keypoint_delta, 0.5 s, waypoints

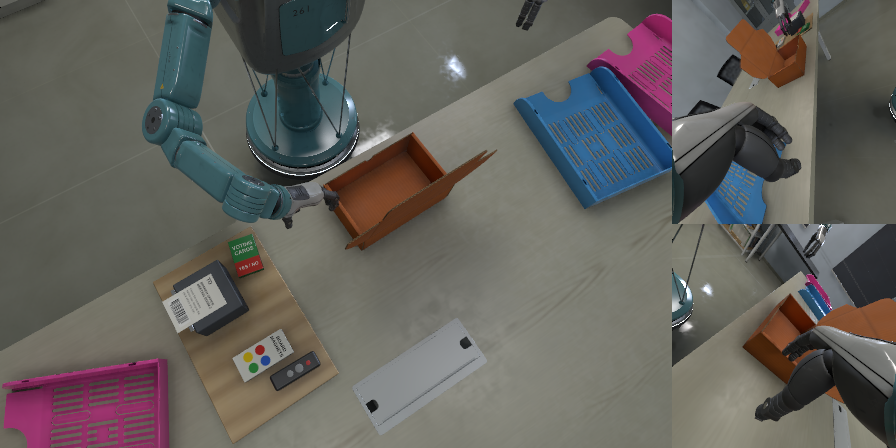R -58 880 337, 6 99 -9, 87 -1 48, 85, tips 15 -3 125, 21 97 125, 4 97 126. L 470 837 846, 0 100 0, 37 0 93, 26, tips 15 -26 124, 21 -67 125, 4 -67 125. Base. Camera 1744, 0 94 33, 100 0 0

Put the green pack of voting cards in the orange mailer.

R349509431477500532497502511t500500500i500500500m500499500 L500500500498500496501500504t500500500i499500499m500500500 B500500500
